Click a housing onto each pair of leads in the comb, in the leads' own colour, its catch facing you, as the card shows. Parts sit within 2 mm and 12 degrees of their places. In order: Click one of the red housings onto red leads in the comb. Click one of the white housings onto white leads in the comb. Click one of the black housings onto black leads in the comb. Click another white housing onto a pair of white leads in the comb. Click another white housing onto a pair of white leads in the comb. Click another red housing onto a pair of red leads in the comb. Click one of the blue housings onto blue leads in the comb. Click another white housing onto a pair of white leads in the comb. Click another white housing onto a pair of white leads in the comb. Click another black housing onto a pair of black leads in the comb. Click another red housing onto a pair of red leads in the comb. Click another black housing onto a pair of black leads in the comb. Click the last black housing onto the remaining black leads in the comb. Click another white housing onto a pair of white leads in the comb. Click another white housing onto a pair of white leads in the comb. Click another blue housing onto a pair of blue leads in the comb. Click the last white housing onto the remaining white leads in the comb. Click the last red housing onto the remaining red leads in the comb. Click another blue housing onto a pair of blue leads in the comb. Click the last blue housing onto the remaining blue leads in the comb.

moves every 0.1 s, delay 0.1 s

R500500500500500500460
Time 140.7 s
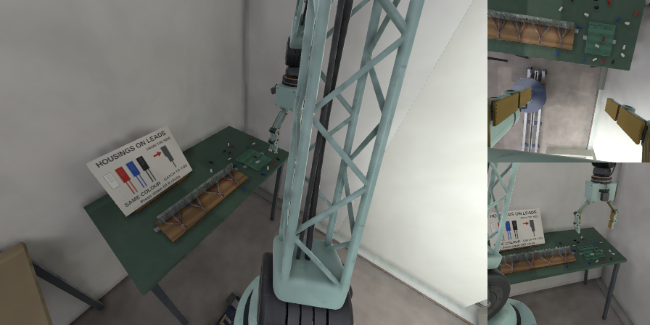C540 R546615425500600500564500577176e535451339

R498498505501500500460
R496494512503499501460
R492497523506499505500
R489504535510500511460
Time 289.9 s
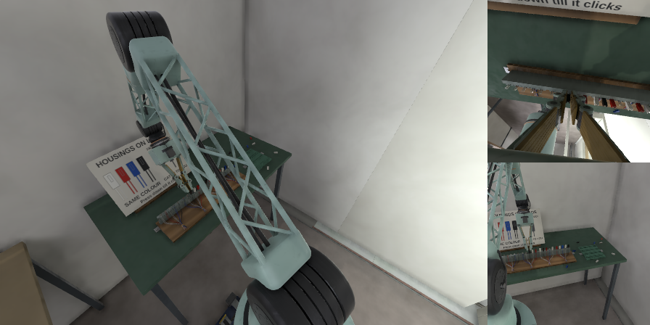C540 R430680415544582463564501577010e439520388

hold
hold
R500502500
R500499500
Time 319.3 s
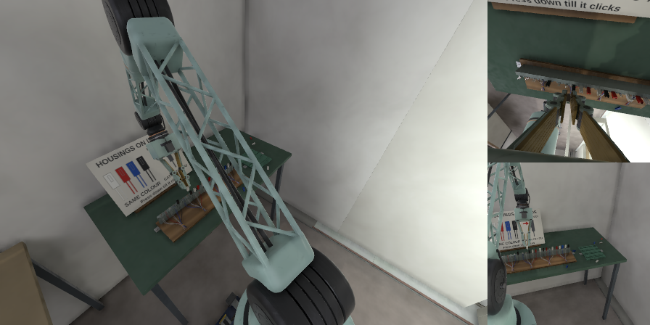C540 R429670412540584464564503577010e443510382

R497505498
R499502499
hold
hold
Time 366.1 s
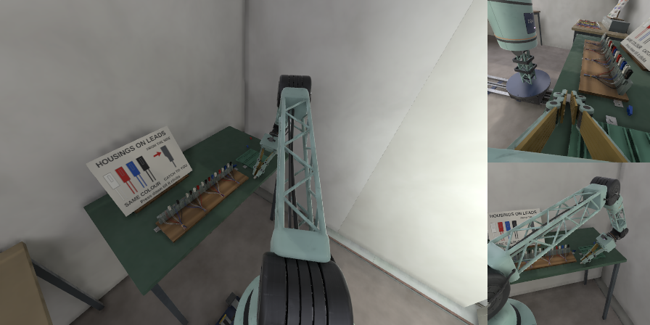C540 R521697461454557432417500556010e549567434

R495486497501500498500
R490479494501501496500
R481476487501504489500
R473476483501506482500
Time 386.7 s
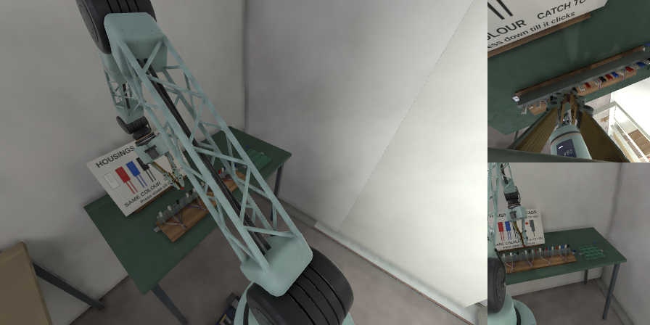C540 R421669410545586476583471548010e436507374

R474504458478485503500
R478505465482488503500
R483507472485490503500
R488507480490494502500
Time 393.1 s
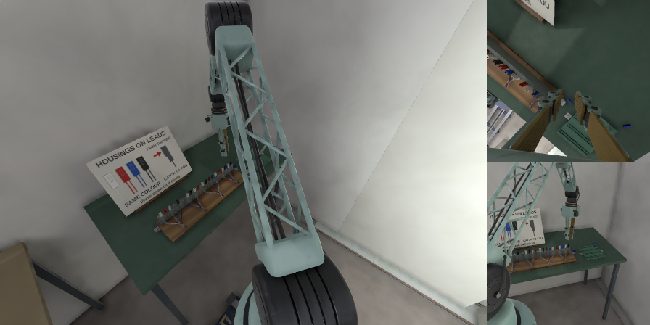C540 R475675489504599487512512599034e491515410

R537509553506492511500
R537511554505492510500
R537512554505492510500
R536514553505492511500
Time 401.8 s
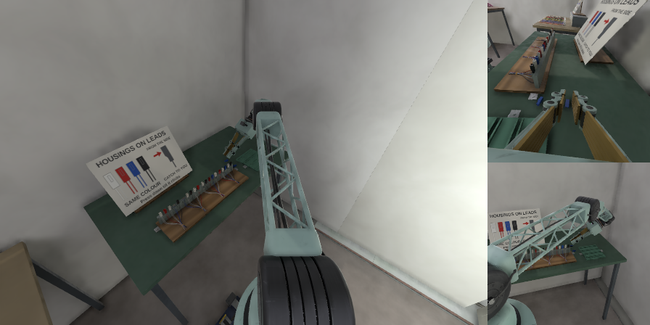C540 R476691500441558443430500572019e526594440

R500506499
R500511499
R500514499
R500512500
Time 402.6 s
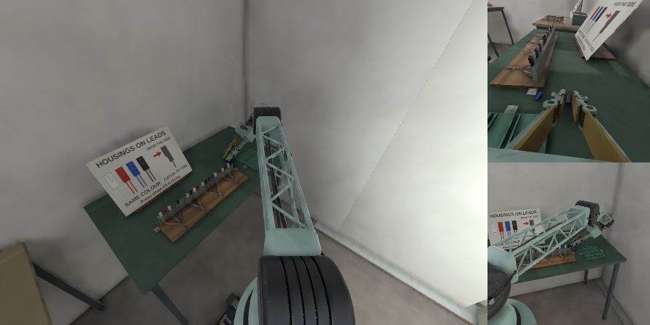C540 R476697499441557443430500572019e526600440

hold
hold
hold
hold
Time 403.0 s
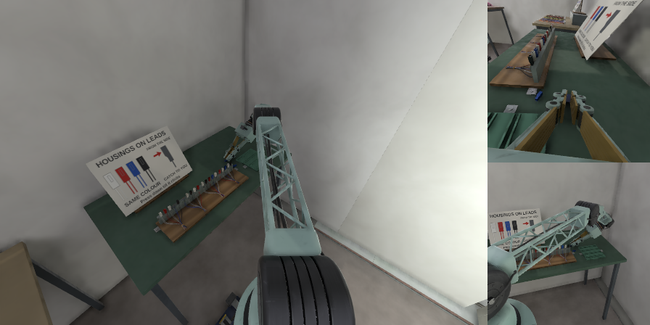C540 R476697499441557443430500572010e526601440

hold
hold
R500497500
R500493500
R498485497499501498500
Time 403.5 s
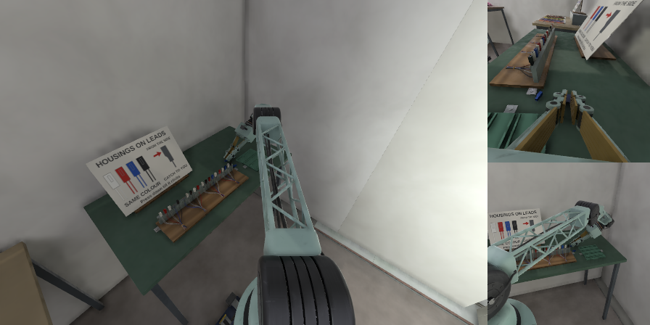C540 R476697499441557443430500572010e526600440

R495479493497502495500
R490474485493504489500
R485475479490505482500
R481477473488506477500
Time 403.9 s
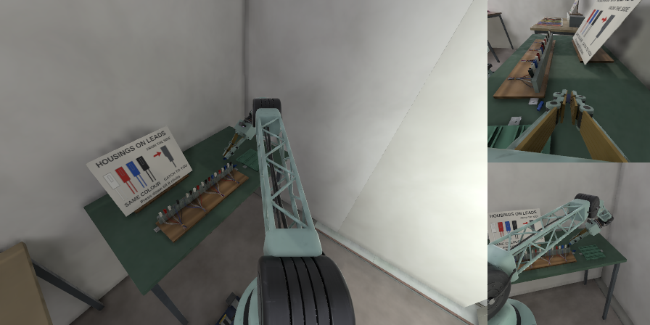C540 R474689496442558442434508575010e524588439

R478479469487507473500
R477482466488508472500
R476484464489507472500
R475485463491507471500
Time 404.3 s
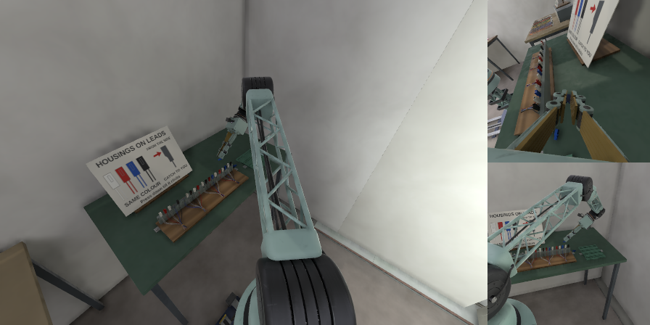C540 R466681484455565438452541578010e512566435

R475487462492508470500
R475488460494508470500
R475490459496508470500
R474491457498508470500
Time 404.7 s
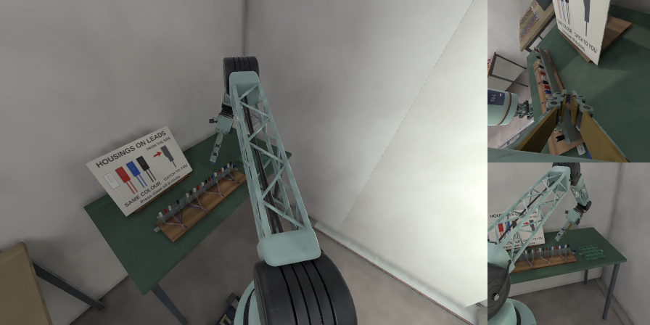C540 R456676468474571435484563576010e496548428

R473492455500507470500
R473492455502507470500
R473493453504508470500
R473494451507508471500
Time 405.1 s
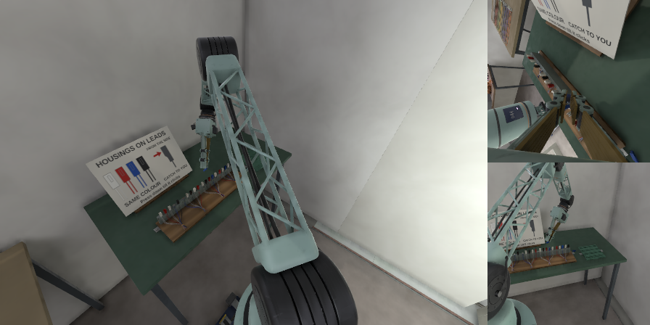C540 R445673450497577436520563575010e478533417

R473495450509507472500
R472495449512507473500
R472496448514507474500
R473497451515506477500
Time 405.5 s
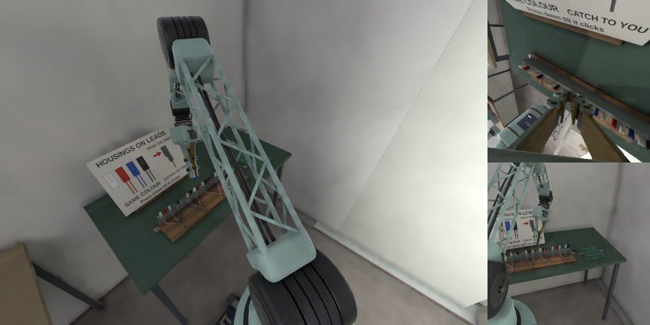C540 R435671429521581445550539577010e458520401

R477499457514505481500
R481502465511504486500
R486504473508503490500
R491506483505502494500
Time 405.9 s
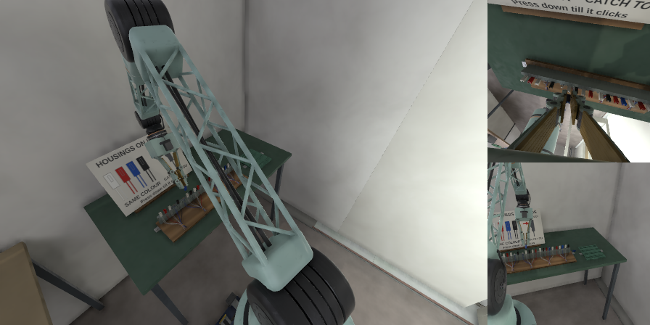C540 R426670412540583460562508578010e441513384

R494506490502501497500
R497504495
R499502499
hold
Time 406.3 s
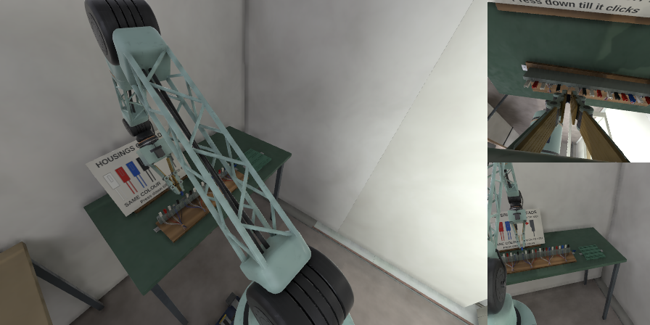C540 R423672406544582463564500577010e436513380

hold
R500504500
R500508500500500501500
R500510500
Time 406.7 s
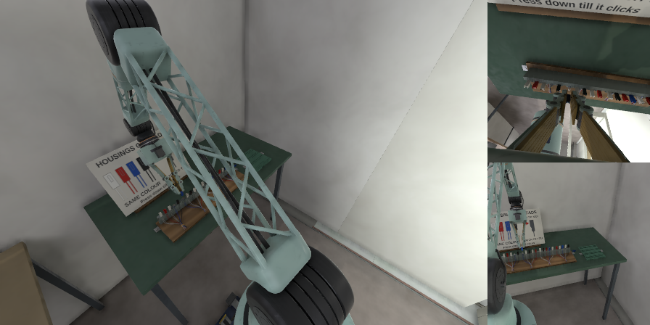C540 R423673407544582463564500577010e436514380

R500508500
R500507500
R500505500
R500503500
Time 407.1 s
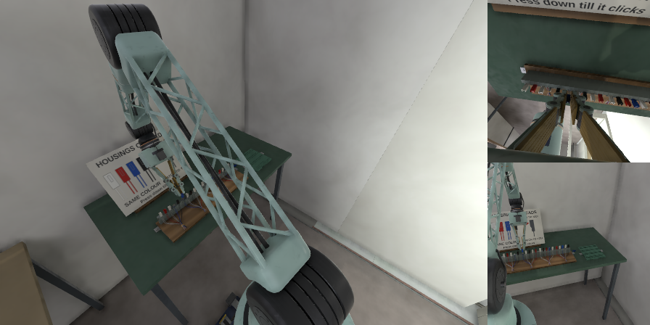C540 R423676407543582463564501577010e435516381

hold
hold
hold
R500505500
R500510500
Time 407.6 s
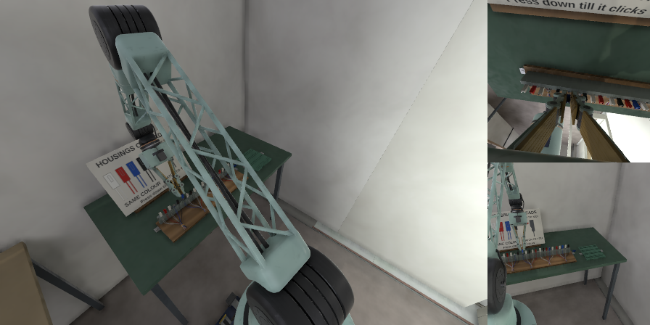C540 R423677407543582463564501577010e435516382

R500513500
R500514500
R500511500
hold
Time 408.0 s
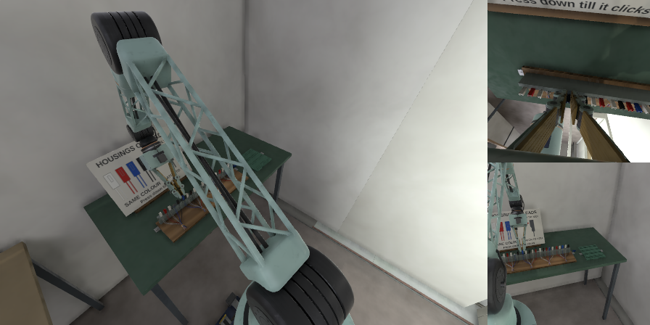C540 R423680407544581462564501577010e434519383

hold
R501502500
R500499500
R500498500
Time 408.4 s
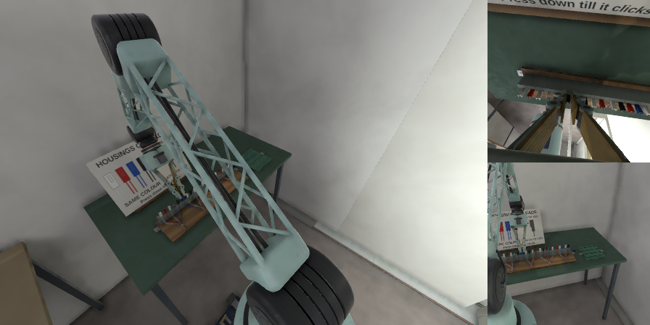C540 R423681407544582462564501577010e434519383

R500498500
hold
hold
R500498500499500500510
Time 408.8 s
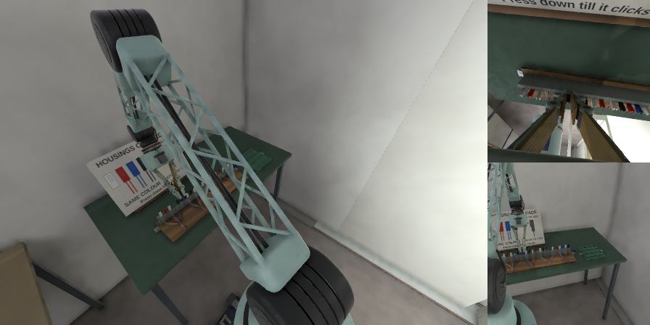C540 R423681406543583463564501577010e435518382

R500498500500500500504
hold
hold
R501499501
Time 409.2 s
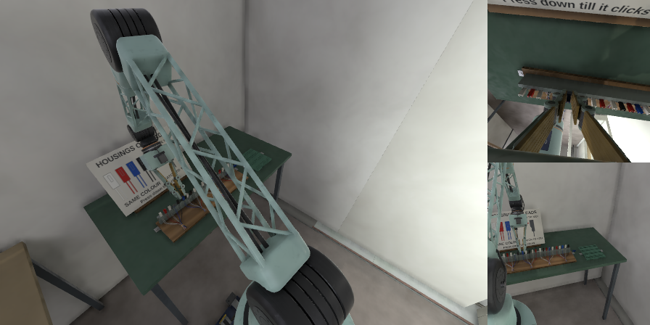C540 R423680406542583463564501577020e435517382

R500496500
R500492500
R500488500
R501483502
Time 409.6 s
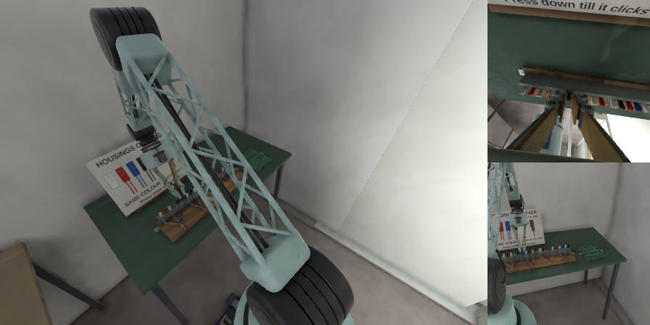C540 R423679406543583463564501577014e435517382

R502474504
R508466510500500500520
R515462519
R524464531501501501500
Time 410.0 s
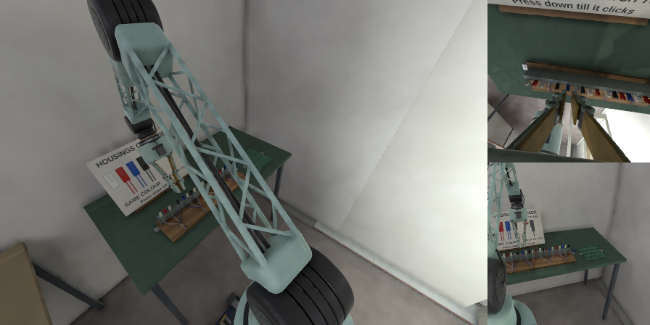C540 R424669408542583464564501577014e439510380

R531471541502503502500
R536480547504504503500
R538488549505504504500
R539494549507505504500
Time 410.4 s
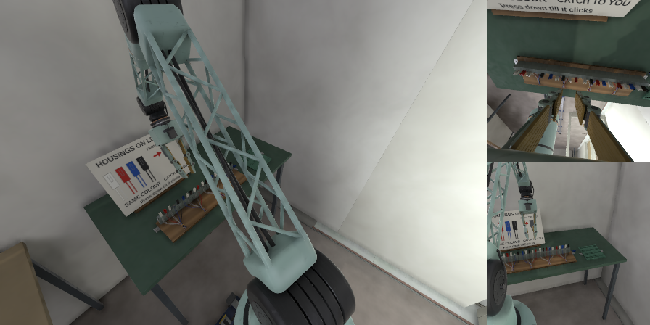C540 R436656423538586465567501575034e452502383

R539499550508505505500
R539505550509505506500
R539508550510506506500
R539512550511506506500
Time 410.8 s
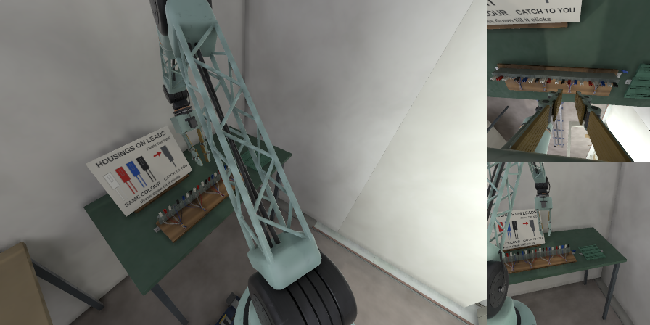C540 R452655444528591470572500569034e468500390

R538516549511506506500
R537521547511506507500
R537526546511506507500
R536531544511506507500
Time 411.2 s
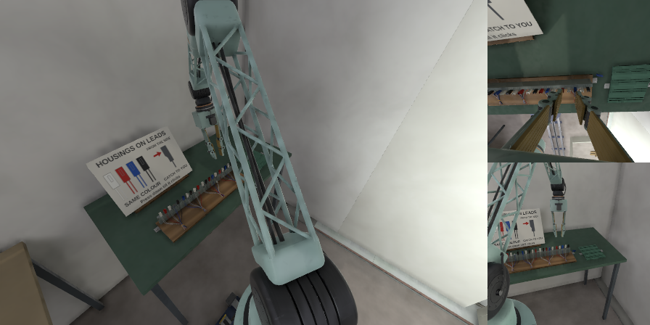C540 R467661463517596479579499562034e482502398

R533536542512506507500
R528539535511506506500
R523540527510505506500
R516538519509504505500
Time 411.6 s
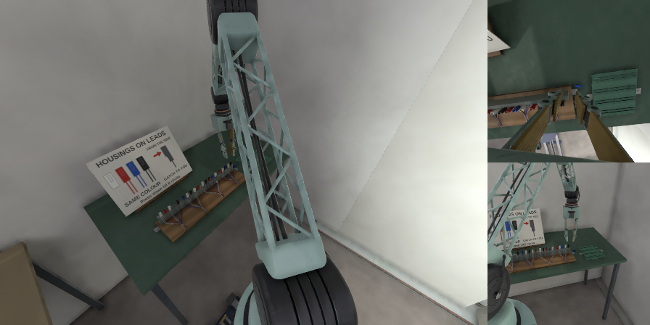C540 R481675480507599489584500554034e495509407

R510533511508503504500
R504525505507503503500
R502518502
R501511500
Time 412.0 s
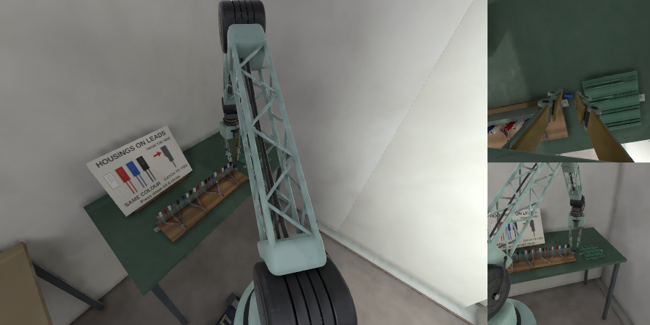C540 R485688486501600498587501550034e500514412

hold
hold
hold
R500506500
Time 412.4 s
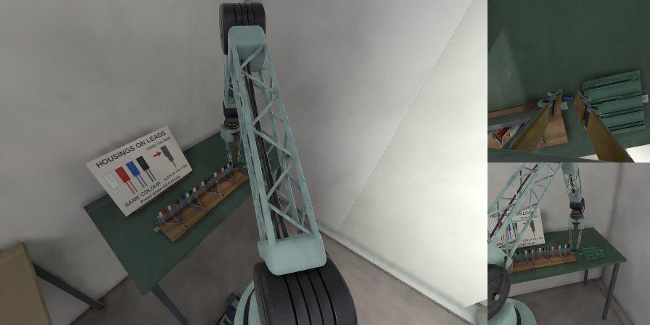C540 R486691486500600500587500550034e500515412

R499511500
R499514500
R500512500
R500509500
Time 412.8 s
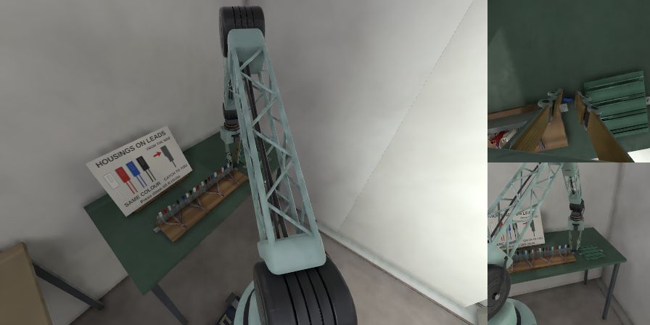C540 R485694486500600499587500550034e499518414

R500506500
hold
R500501500501500500466
hold
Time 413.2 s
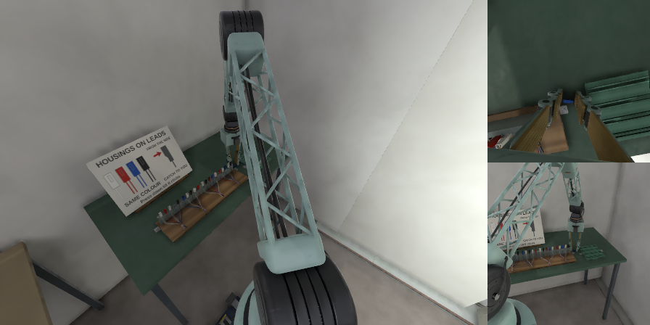C540 R485697486500600500587500550034e499519415

hold
hold
hold
R500497500
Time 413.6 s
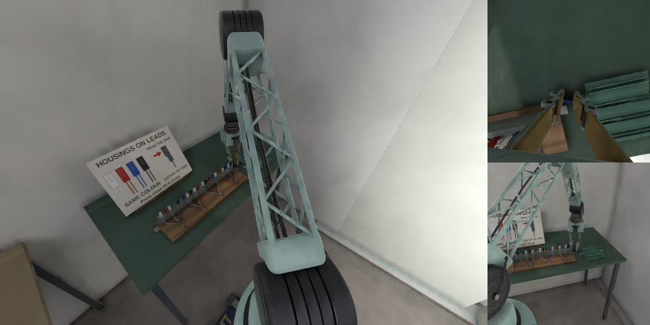C540 R485697486500600500587500550025e499519415

R500493500500500501500
R496486502501497504500
R491482505503494508500
R486482509505491512500
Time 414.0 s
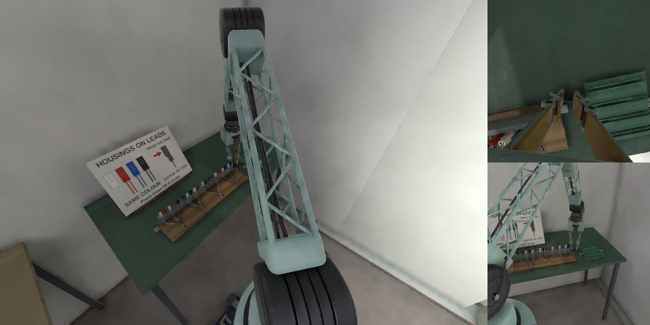C540 R485694486498600501586501551025e500517413

R483486512507489514500
R480490513508488514500
R479493513508488514500
R479494514509488513500
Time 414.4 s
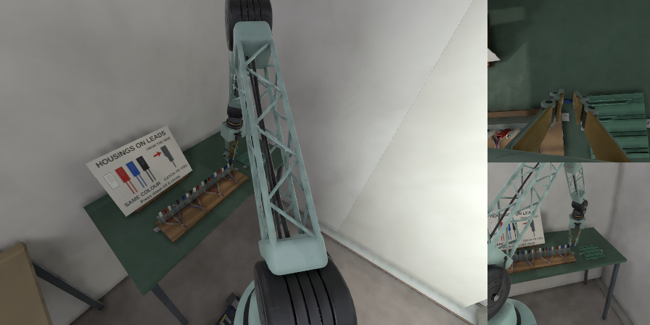C540 R478688490483598508577509563025e504512411

R479496514509487513500
R478498514510487513500
R478500514510488513500
R479501514510489514500
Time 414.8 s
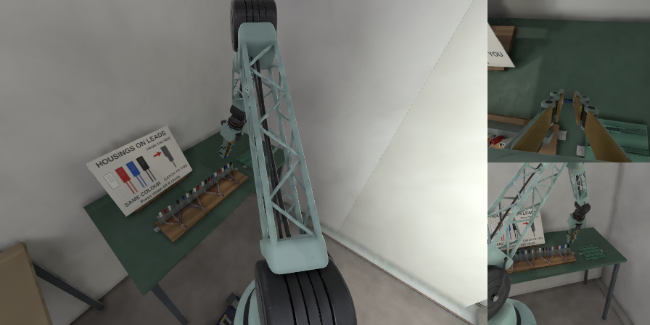C540 R469687495466593514563511577025e508514413

R481501514510490515500
R482503513511490516500
R482505512512491517500
R483506512513492518500
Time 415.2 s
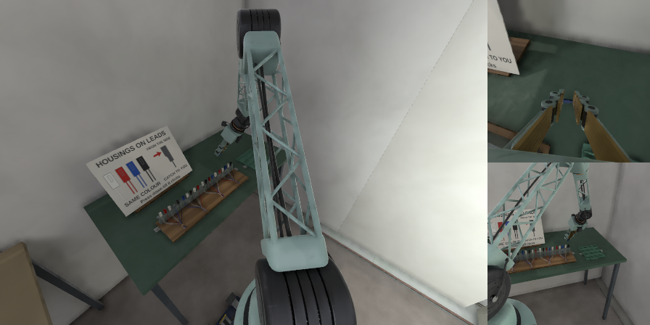C540 R461687500448583519549510587025e512520417

R486508511514494519500
R488511510515496519500
R492512507513498516500
R496513504510499512500
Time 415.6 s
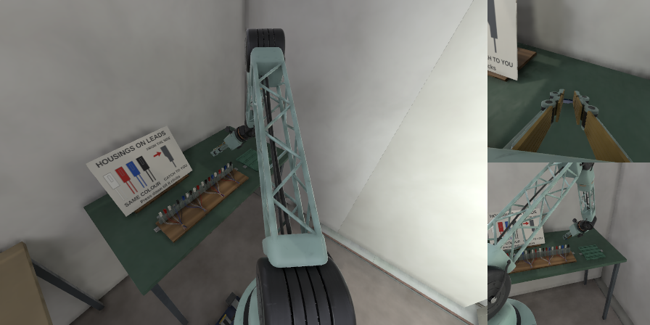C540 R455691504429566526538504592025e518532424

R498512501506500507500
R500512501
R500509499
R501505500
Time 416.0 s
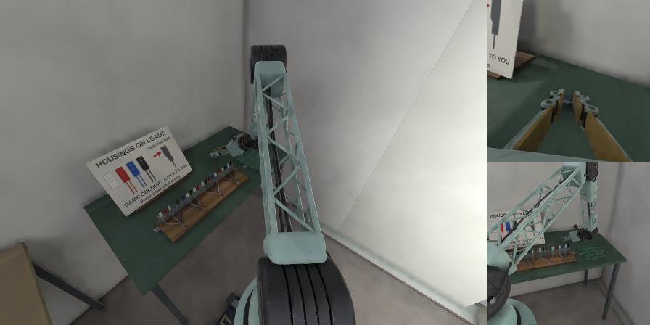C540 R454695506422555532537499593025e521542428

R500502500
R500501500499500500510
R500501500500500500509
R500501500500500500500
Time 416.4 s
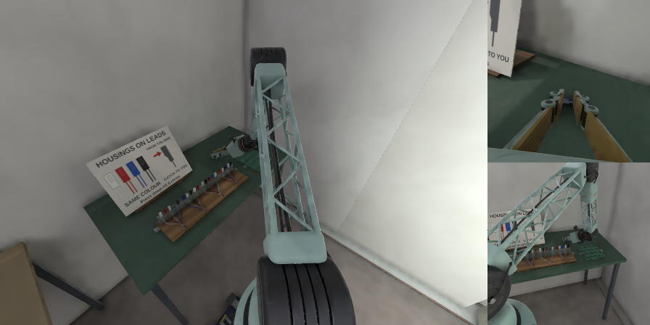C540 R454697506422555532538500593025e521543429

hold
hold
R500497500
R500494500
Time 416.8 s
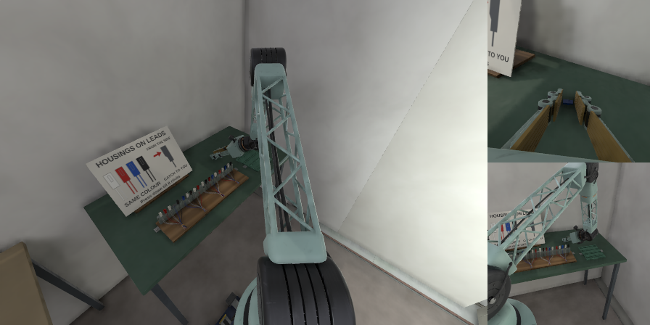C540 R454697505422555532538500593034e521544429

R500490500
R500488500499500500500
R499490501495504497500
R498494501490508493485
